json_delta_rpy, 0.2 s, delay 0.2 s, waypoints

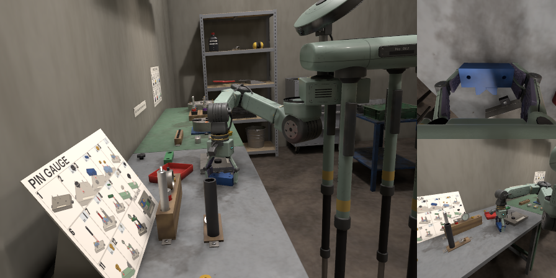R 519 112 17, 0 1 -100, 96 -28 0, 90. Base. Camera 371 1189 446, 17 -95 -25, -99 -16 -7

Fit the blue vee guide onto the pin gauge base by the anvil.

{"arm": {"position": {"x": 0.0, "y": 0.0, "z": 6.0}, "rotation": {"roll": -0.5, "pitch": -0.2, "yaw": 0.0}, "grip": 0.65}, "base": {"forward": -0.5, "left": -0.3, "turn_left": 0.0}}
